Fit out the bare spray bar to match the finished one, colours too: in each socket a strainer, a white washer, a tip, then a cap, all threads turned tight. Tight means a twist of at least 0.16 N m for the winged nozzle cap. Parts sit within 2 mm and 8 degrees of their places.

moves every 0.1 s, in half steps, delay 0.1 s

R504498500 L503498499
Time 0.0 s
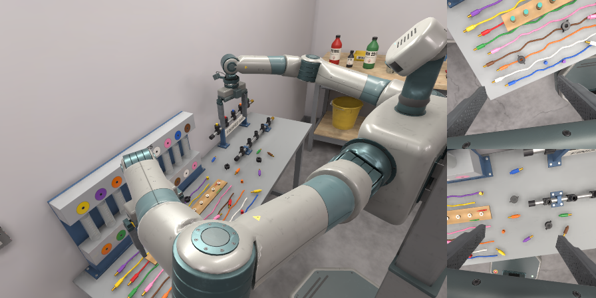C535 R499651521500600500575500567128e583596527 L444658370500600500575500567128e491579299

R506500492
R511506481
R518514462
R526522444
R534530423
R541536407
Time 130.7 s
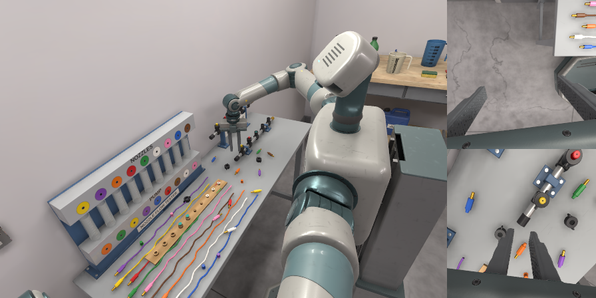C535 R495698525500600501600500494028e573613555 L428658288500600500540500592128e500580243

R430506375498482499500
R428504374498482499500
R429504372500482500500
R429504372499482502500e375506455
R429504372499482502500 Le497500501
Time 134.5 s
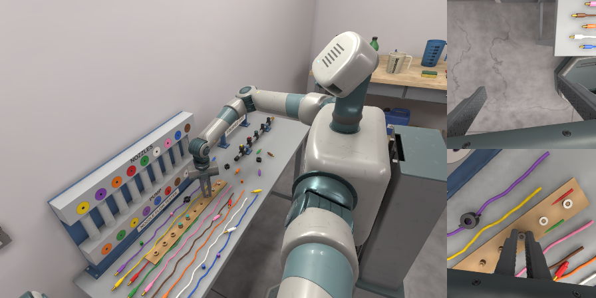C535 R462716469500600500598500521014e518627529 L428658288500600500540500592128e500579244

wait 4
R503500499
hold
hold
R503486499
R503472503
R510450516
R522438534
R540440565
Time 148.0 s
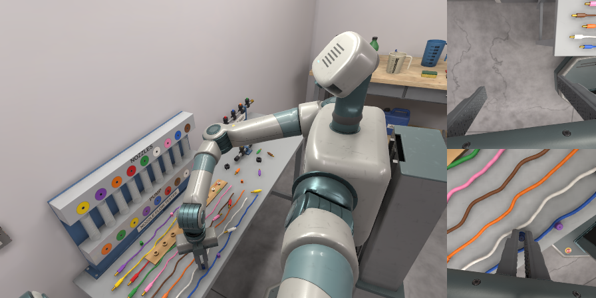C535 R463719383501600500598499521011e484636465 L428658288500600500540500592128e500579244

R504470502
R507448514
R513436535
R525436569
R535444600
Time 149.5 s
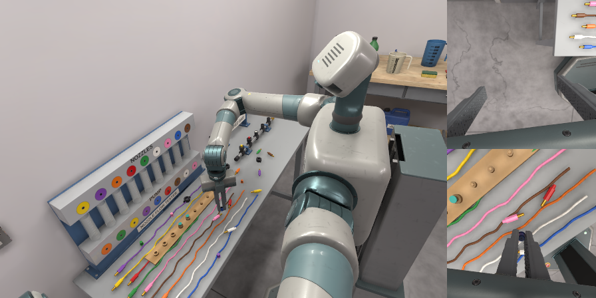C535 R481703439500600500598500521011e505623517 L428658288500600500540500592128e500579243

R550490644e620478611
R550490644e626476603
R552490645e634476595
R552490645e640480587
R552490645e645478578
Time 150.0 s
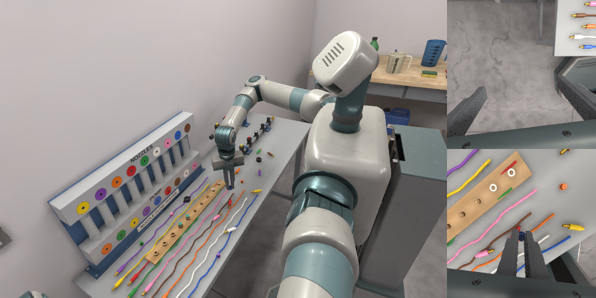C535 R492701470500600500598500521011e535618542 L428658288500600500540500592128e500579243

R550490644e645480567
R550488644e644480556
R550490644e645482548
R551490647e643482538
R551490647
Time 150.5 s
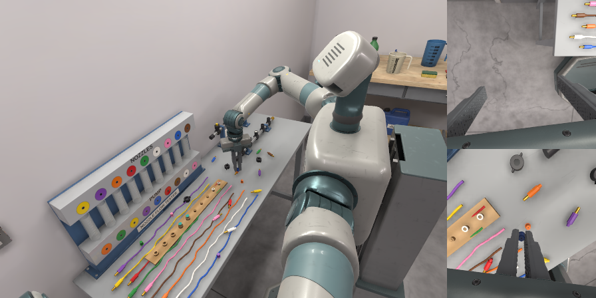C535 R501699498500600500598500521011e564614553 L428658288500600500540500592128e500580243

R552490645
R550488644
R550490644
R552490645
R552490645
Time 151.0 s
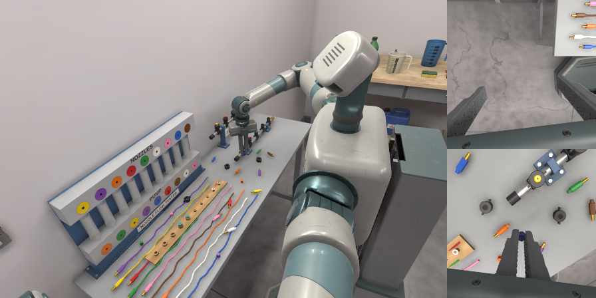C535 R509698524501600500598500521011e584613556 L428658288500600500540500592128e500580243

R551490647
R550490644
R550490644
R550490644e553492496
R550488644e540492494
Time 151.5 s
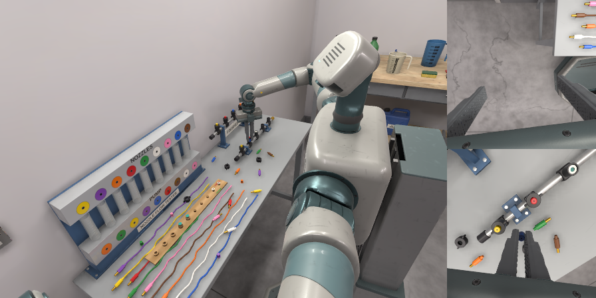C535 R520696555501600499598499521011e603612554 L428658288500600500540500592128e500580243

R550490644e529494496
R550496640e520498496
R543506621
R535516600
R523524564
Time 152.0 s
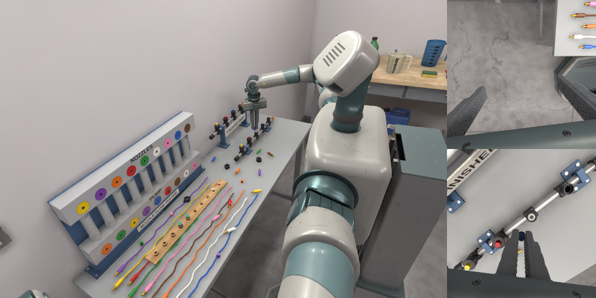C535 R528696581501600499598500521011e607612554 L428658288500600500540500592128e500580243

R513524535
R507518514502500501500
R503510503
hold
hold
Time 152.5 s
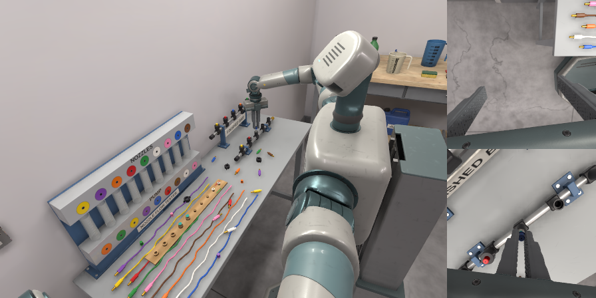C535 R530699585500600500598500521011e607613554 L428658288500600500540500592128e499580244

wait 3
R502498496
hold
R502498496
hold
R501498498
hold
hold
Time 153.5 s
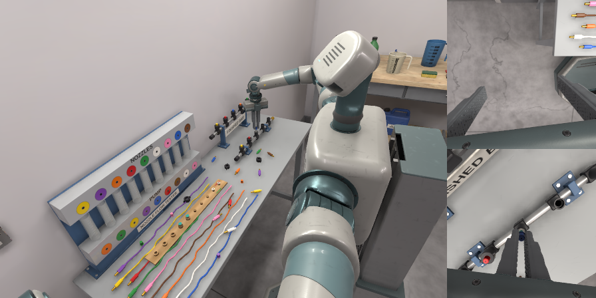C535 R530700585500600500598500521011e607613554 L428658288500600500540500592128e500580243

R501508498
R501516498
R503522499
R502522501
R503516499
hold
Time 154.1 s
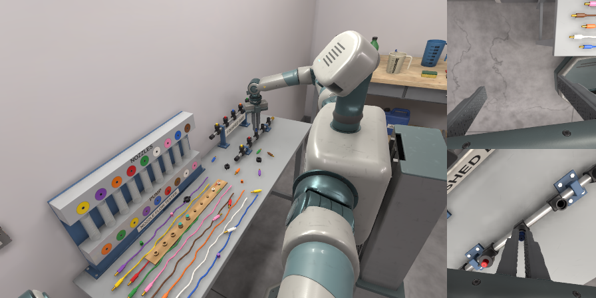C535 R530703585500600500598500521011e606613554 L428658288500600500540500592128e500580243

R501502498
hold
hold
R500498500500500500512
hold
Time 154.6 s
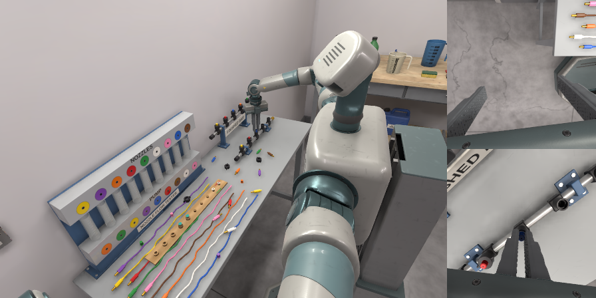C535 R530704585500600500598500521023e606613554 L428658288500600500540500592128e500580243

hold
R503498499
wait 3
R501486498
R499472497
R492460485
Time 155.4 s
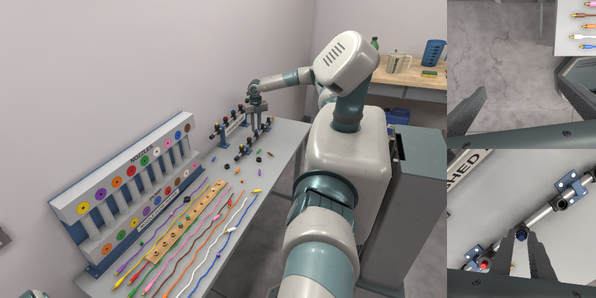C535 R530703585500600500598500521023e606613554 L428658288500600500540500592128e500580243

R481456469500498500500
R459464441502496501500
R439476417502492501504
R423488396502488501500e447494509
R415496383502486501500e434494509
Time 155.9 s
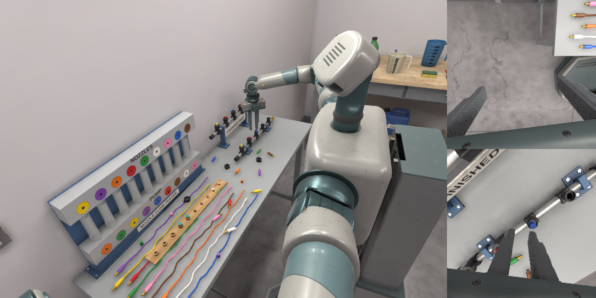C535 R524697578500600501597500522027e605612554 L428658288500600500540500592128e499580244

R411502377502484501500e423494509
R412504375504484502506
R411504377504482502500
R410504375504482502504
R410506376504480502500
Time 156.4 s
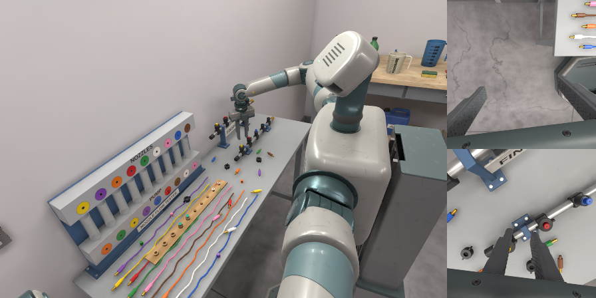C535 R505697552500600503594499534037e587612556 L428658288500600500540500592128e500580244

R410506375503480503504e389500493
R411506377503478503500
R411504377503478503504
R412504375503478503500
R411504377503478503504
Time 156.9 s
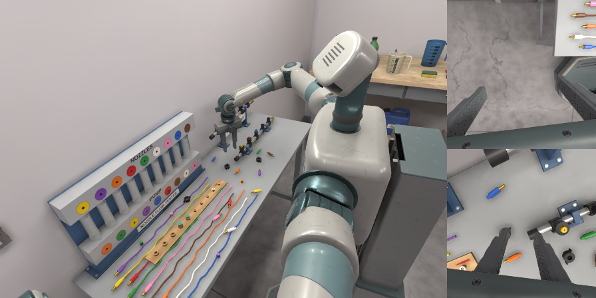C535 R487698528498600506589499546045e564612553 L428658288500600500540500592128e500580243

R411504377503478503500e367506458
R410504376503478503504e366504451
R410504376503478503500e370500447
R411506377503478503503
R411504377503480503500
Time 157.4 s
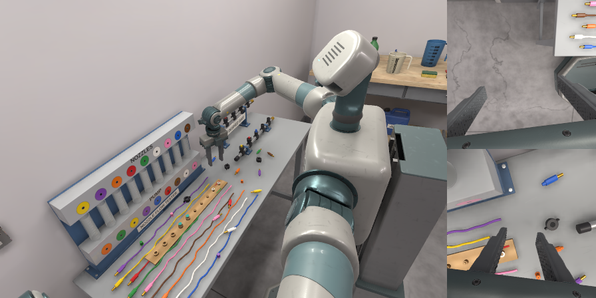C535 R471700507495600508582499558053e544613547 L428658288500600500540500592128e500579243

R411504377503480503500
R411504377503482503500
R411508377503482503503
R413516383502484505500
R416530391502486505500
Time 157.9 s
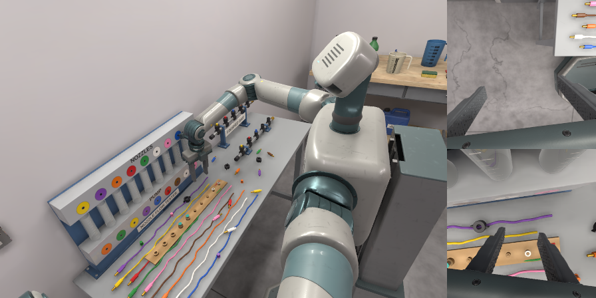C535 R451701480493599509572499569059e515615528 L428658288500600500540500592128e500580244

R431546415501488503500
R450558442501490503500
R470556469
R486546487
R495526497
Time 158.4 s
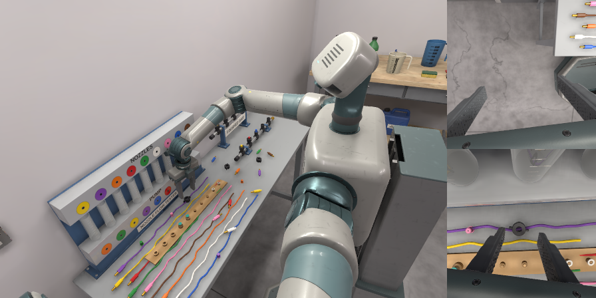C535 R439711466491599510568499574059e505622517 L427658288500600500540500592128e500580244

hold
R502504501
hold
hold
hold
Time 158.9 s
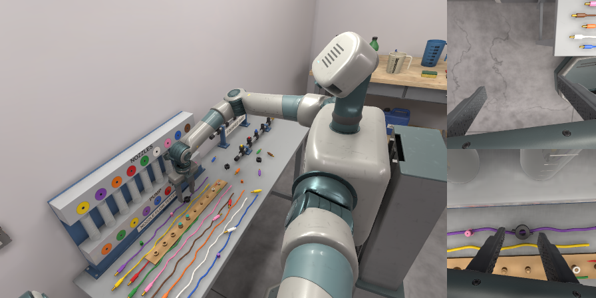C535 R438713466490599510567499574059e505624516 L428658288500600500540500592128e500580243

hold
hold
R504498502
R505498504
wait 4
R502504501
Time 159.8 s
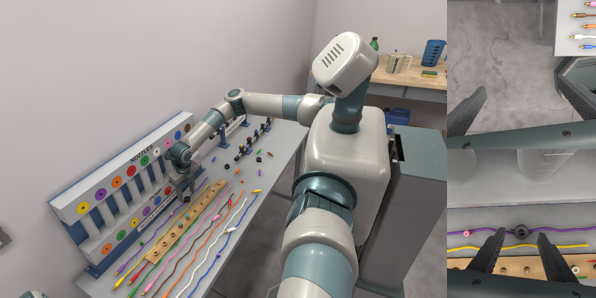C535 R439713467490599510567500574059e505624517 L428658288500600500540500592128e500580244

R501512503
R499520502
R498524504
R500522504
R500520504
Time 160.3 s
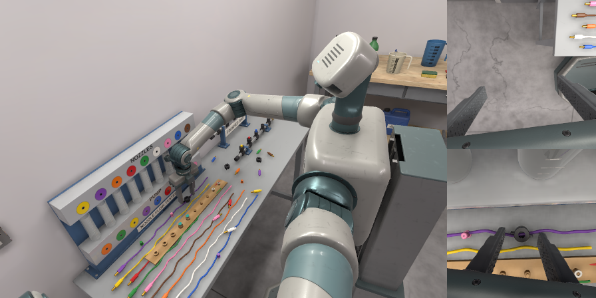C535 R438717467490599510567499574059e505626516 L428658288500600500540500592128e500580244

hold
R502506501
hold
R503500499500500500472
hold
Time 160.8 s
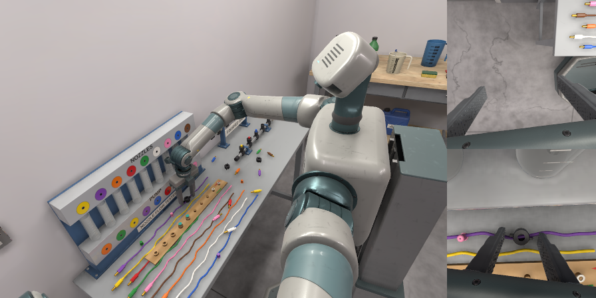C535 R438719467490599510567499574059e505627516 L428658288500600500540500592128e500580244

hold
R502498501
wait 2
R504484500
R506470501
R515448507
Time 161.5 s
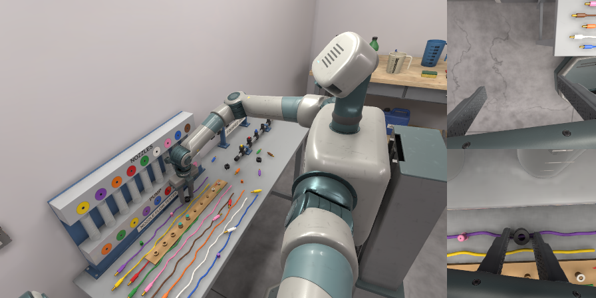C535 R438717467490599510567499574041e505626516 L428658288500600500540500592128e500580244

R528434520e518458528
R549432547500498500500e540450552
R567438575
R582454598498496499500
R589468612
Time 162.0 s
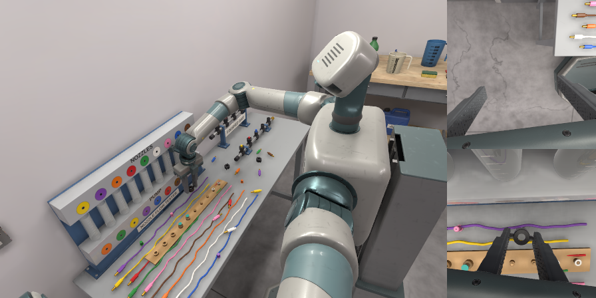C535 R445706475490599510567500575041e511619523 L428658288500600500540500592128e500579243

R594478616500496500500
R593482618500496500500
R593482618501494498500
R595484619501494498500
R594484621501494498500e628482562 Le496506500
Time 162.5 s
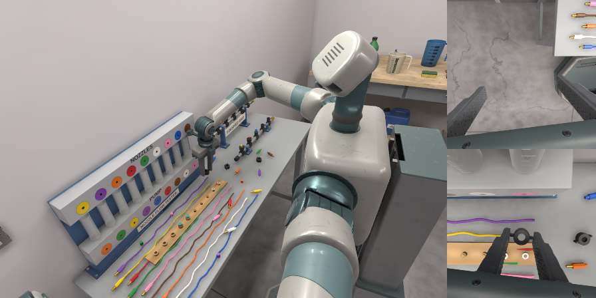C535 R464702499489599509564500577041e538614544 L428658288500600500540500592128e500579243

R594484621500494500500e630480556
R594484621500494500500
R595484619500494500500
R594484621500494500500
R594484621501494498500
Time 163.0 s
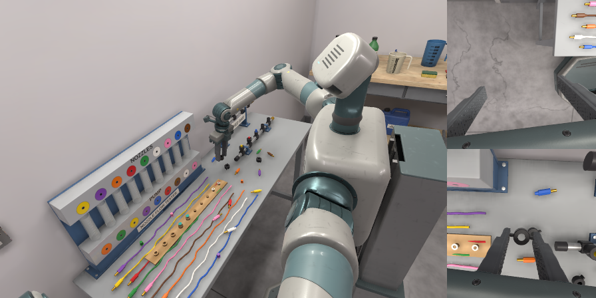C535 R481699521489599508561500579041e559612552 L428658288500600500540500592128e500580243

R595486619501494498500
R593484618501494498500e623494511
R592484620500494500500e618494506
R592484620502494501500e616494501
R594486621502494501500e610498496
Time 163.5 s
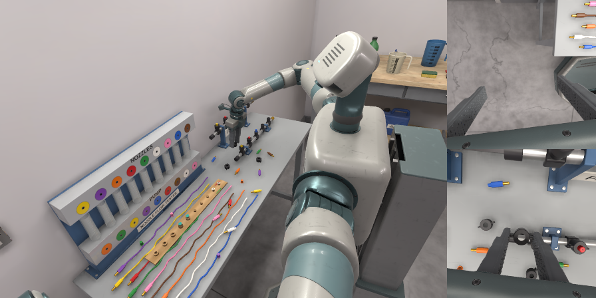C535 R498697544489599507557500582041e585611556 L428658288500600500540500592128e500580243

R595484619502494501500
R593484618500494500500
R593484618
R593488618501496498500
R590492615501496498500
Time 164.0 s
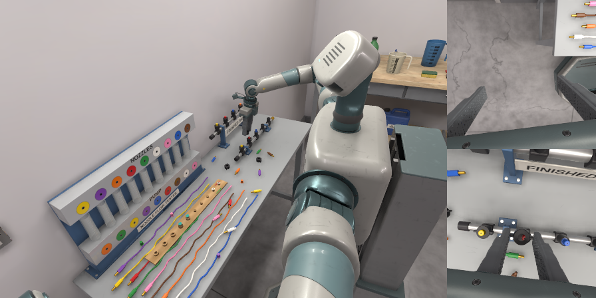C535 R518694570488599507554501584041e609611553 L428658288500600500540500592128e499580243

R579502601
R564512580502498501500
R542520552
R522524528
R511518510
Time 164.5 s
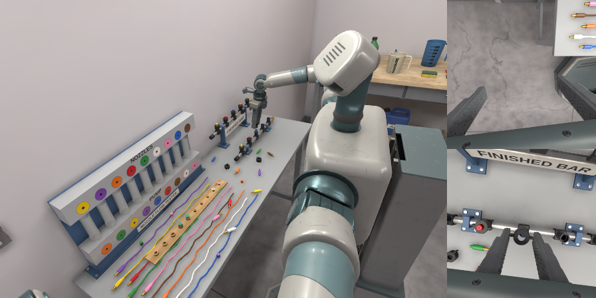C535 R530696585488599507552500585041e616612552 L428658288500600500540500592128e499580243

hold
hold
hold
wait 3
R499498497
hold
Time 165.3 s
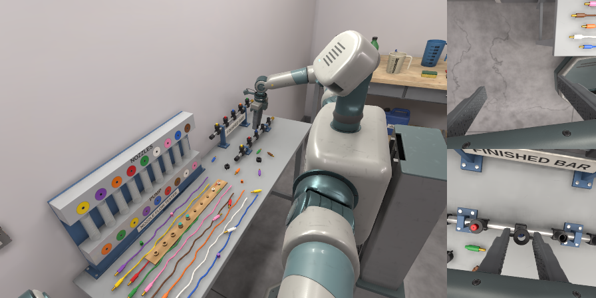C535 R530697585488599507552500585041e616612551 L428658288500600500540500592128e499580243

hold
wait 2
R501508498
R501516498
R503524499
R503526499
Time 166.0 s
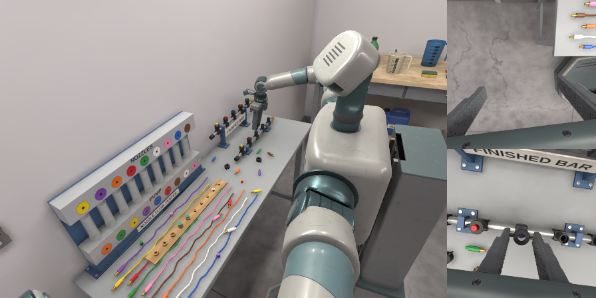C535 R530699585488599507552500585041e616612552 L428658288500600500540500592128e499580243

R503526499
R501526498
R501524498
R501520498
hold
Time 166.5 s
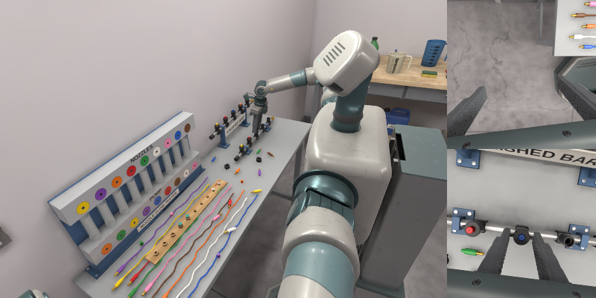C535 R530704585488599508552500585041e615613552 L428658288500600500540500592128e499580243

hold
R501502498
hold
hold
R501502498500500500514
hold
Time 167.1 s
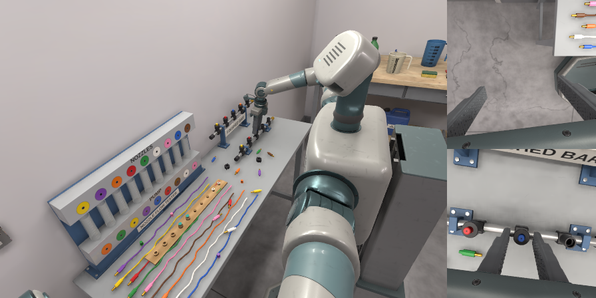C535 R530705585488599507552500585041e614613552 L428658288500600500540500592128e499580243

hold
hold
R503496499
R503496499500506500500
R503498499499512497500
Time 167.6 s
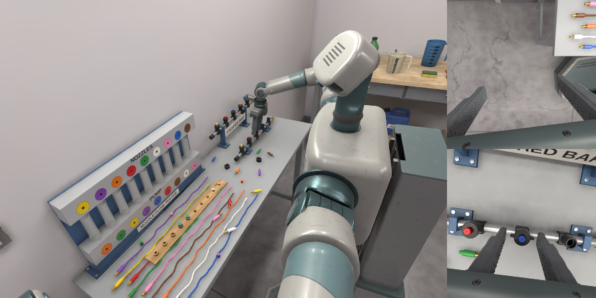C535 R530706585488599507552500585055e614613552 L428658288500600500540500592128e499580243

R502498501497524497500
R500498500496536494500
R501498498494546493500
R501500498493554492500
R501500498491558491500e467496509
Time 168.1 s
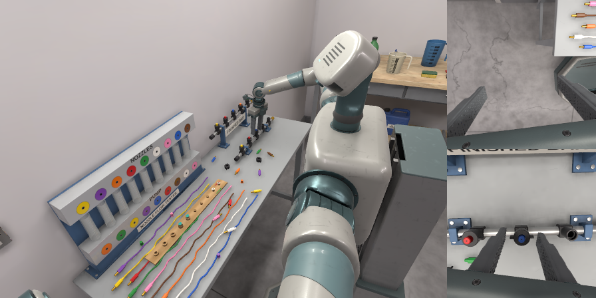C535 R530706585494600507571500570055e611614553 L428658288500600500540500592128e499580243

R503500499490560493500
R501498498490558493500
R503498499491552496500
R503498499493542497500
R503498499495536497500
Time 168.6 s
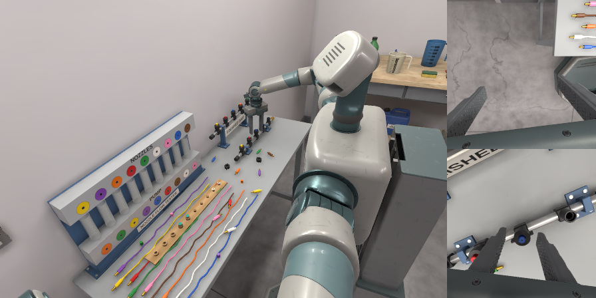C535 R530706585499600502591500542055e607613554 L428658288500600500540500592128e499580243

R503498499496562498500
R501498498498588499463
R501498498500580500500
R501498498500552500500
hold
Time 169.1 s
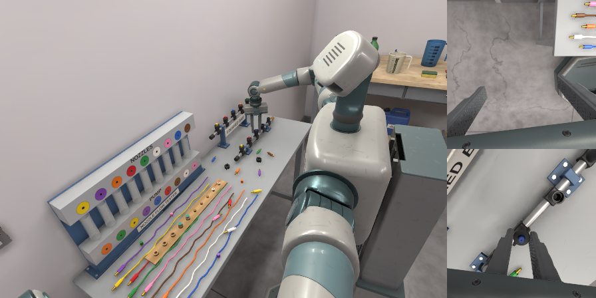C535 R530706585501600500600499499028e605614554 L428658288500600500540500592128e500580243

R501498498500512500500
R501498498500528500500e497492503
R501498498500554500500
R501498498500586500500
R501498498500612500500
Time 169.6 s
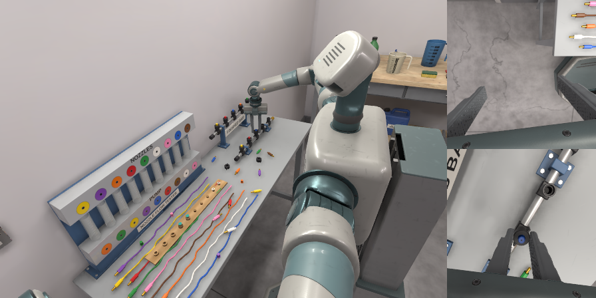C535 R530706585501600500595499470028e605613554 L428658288500600500540500592128e499580243

R501498498500630500500
R501498498500638500500
R501498498500640500500
R501498498500642500500
R501498498500642500500e499496502
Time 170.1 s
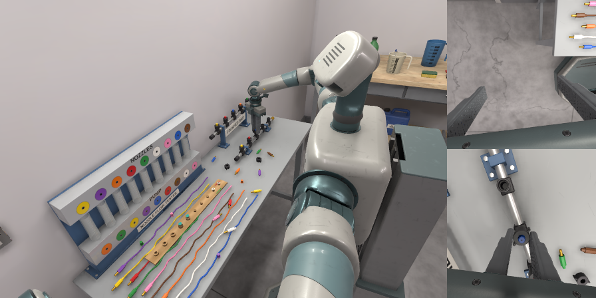C535 R530706585500600499536499407028e605613554 L428658288500600500540500592128e499580243

R501498498500642500500
R501498498500642500500
R501498498500642500500
R501498498500642500500
R502498496500642500500
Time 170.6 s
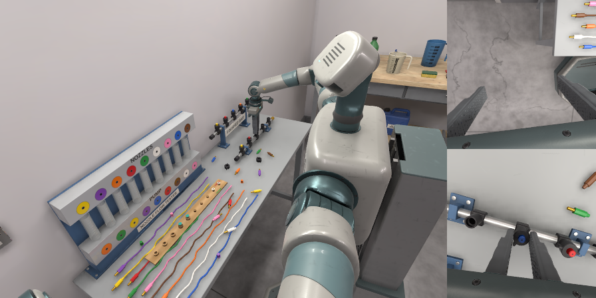C535 R530706585500600500444500417028e605613554 L428658288500600500540500592128e500580243

R502498496500642500500e497496503
R502498496500642500500
R502498496500642500500
R502498496500642500500
R502498496500642500500
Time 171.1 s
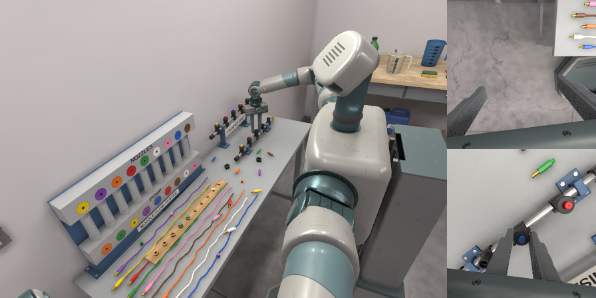C535 R530706585500600500400500498028e606613554 L428658289500600500540500592128e500580243

R502498496500642500500
R500498496500642500500
R499498497500642500500e495498502
R499498497500642500500
R499498497500638500500
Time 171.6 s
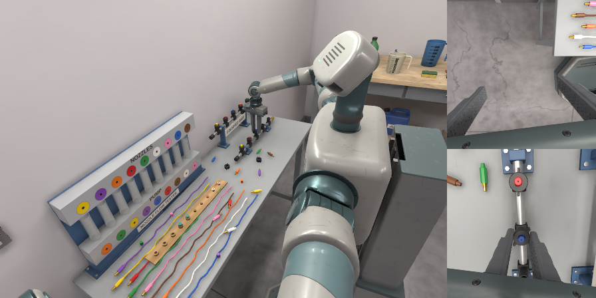C535 R530706585500600500441500581028e605613554 L428658288500600500540500592128e500580243

R499498497500624500500
R499498497500604500500
R499498497500570500500
hold
hold
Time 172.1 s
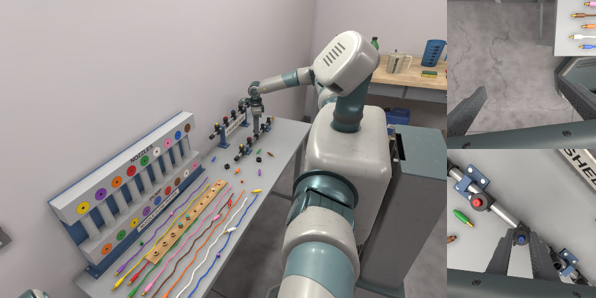C535 R530706585500600500501500600028e605613554 L428658288500600500540500592128e499580243

hold
hold
hold
R499498497502500501523
hold
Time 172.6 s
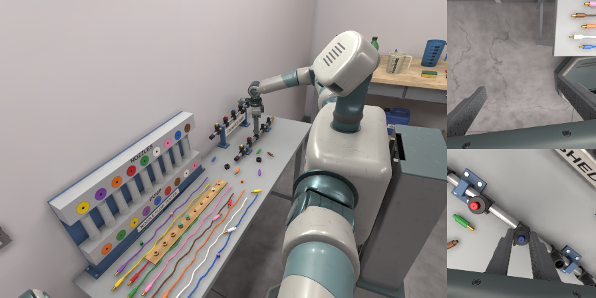C535 R530706585501600500504500600029e605613554 L428658288500600500540500592128e499580243

hold
hold
R503498499500494500500
R503498499500472500500
R503498499500444500500e495496502
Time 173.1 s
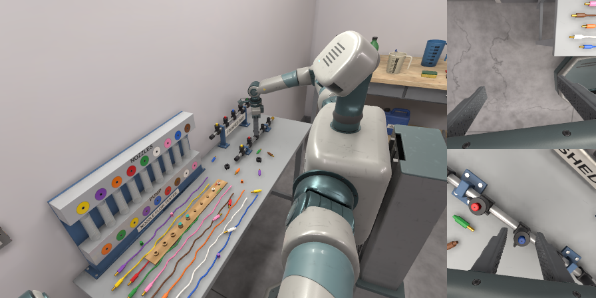C535 R530706584500600501500499600051e605613554 L428658288500600500540500592128e500580243

R503500499500408500500
R502498501500380500500
R502498501500362500500
R501498498500354500500
R503498499500350500500
